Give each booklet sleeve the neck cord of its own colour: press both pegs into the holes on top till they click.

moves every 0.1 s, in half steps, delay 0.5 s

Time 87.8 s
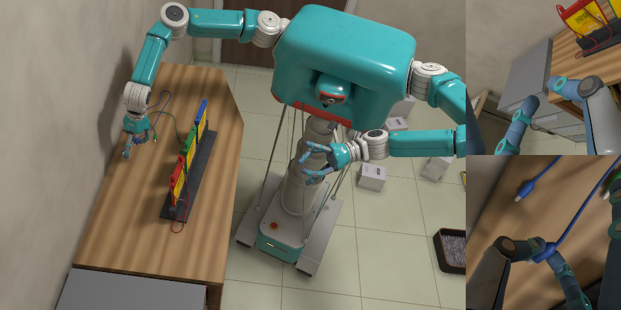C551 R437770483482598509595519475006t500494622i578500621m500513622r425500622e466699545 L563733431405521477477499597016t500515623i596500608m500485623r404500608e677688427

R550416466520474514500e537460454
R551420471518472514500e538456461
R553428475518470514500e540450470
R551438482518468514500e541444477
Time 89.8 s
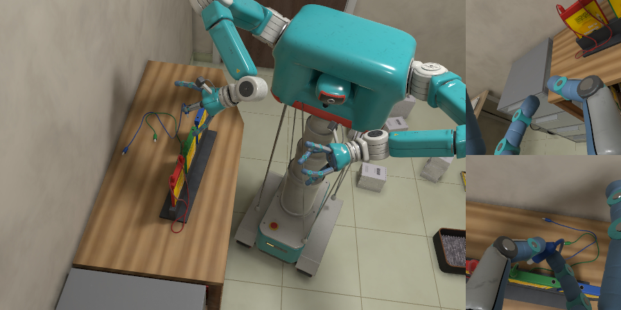C551 R483718470412547512534544583006t500494622i575500622m500513622r425500622e498660521 L563733431405521477477499597016t500515623i596500608m500485623r404500608e677688427

R511512530529482515500
R510512529529484515500e529492485
R507510529529486515500e541486483
R506506524526488512500e531492486
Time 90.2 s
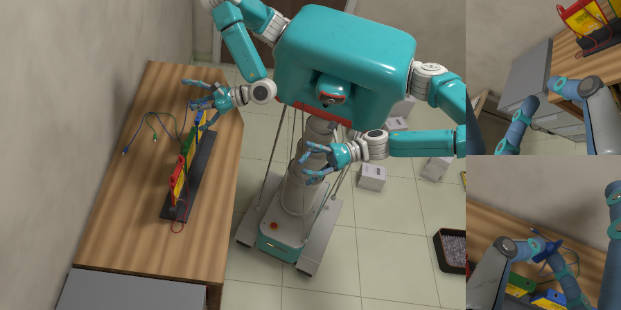C551 R486721476406532506516529594006t500494622i575500622m500513622r425500622e502659519 L563733431405521477477499597016t500515623i596500608m500485623r404500608e677688427

R505504517519492507500e513500491
R501502510508496503500
hold
hold
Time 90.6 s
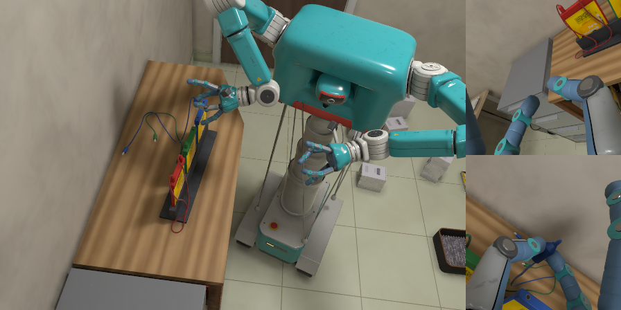C551 R488724482402520500501509600006t500494622i575500622m500513622r425500622e508657516 L563733431405521477477499597016t500515623i596500608m500485623r404500608e677688427

hold
hold
R505518512500500503500
R510540520501498504500
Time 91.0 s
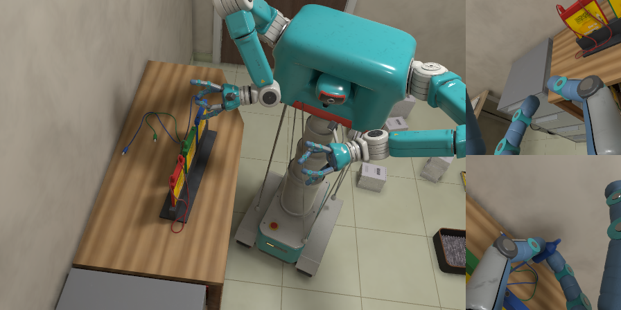C551 R488725484401517497497500600006t500494622i575500622m500513622r425500622e509657515 L563733431405521477477499597016t500515623i596500608m500485623r404500608e677688427

R507550523501498504500
R503548521498498504500e518534460
R499542517500500503500e528526465
R495534510e517522474
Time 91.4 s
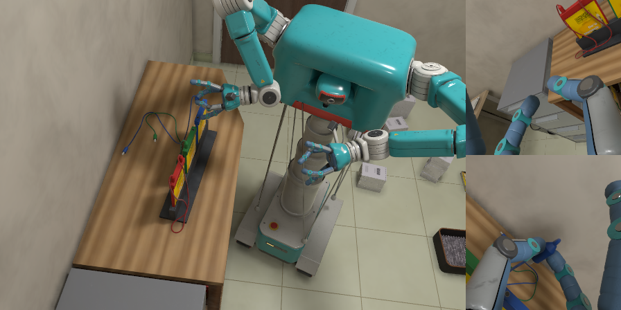C551 R489726485401516498498500600006t500494622i575500622m500513622r425500622e510658514 L563733431405521477477499597016t500515623i596500608m500485623r404500608e677688427

R496518504
hold
Rm500465469
R501498501
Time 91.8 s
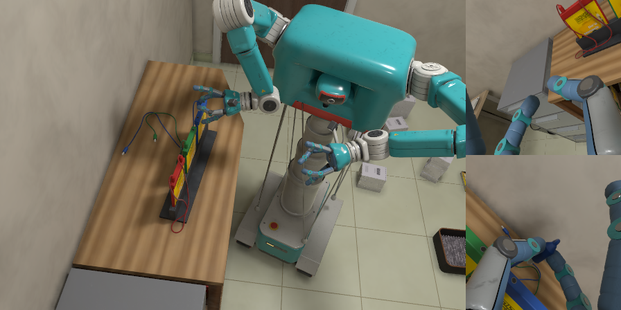C551 R490736488401513496496500600006t500494622i575500622m500513622r425500622e513665505 L563733431405521477477499597016t500515623i596500608m500485623r404500608e677688427

hold
hold
hold
hold
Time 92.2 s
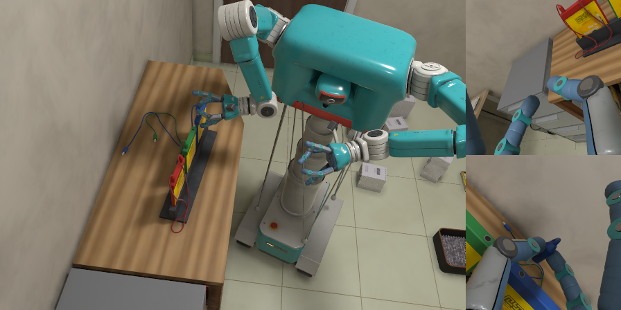C551 R489740489401513496496500600006t500494622i575500622m500513622r425500622e514667504 L563733431405521477477499597016t500515623i596500608m500485623r404500608e677688427

hold
hold
hold
R505508506
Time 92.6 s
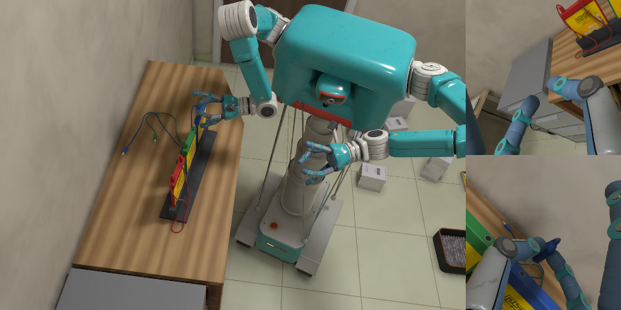C551 R489740489401513496496500600006t500494622i575500622m500513622r425500622e514667504 L563733431405521477477499597016t500515623i596500608m500485623r404500608e677688427

R508518509
R502520511
R495514510
R492510509
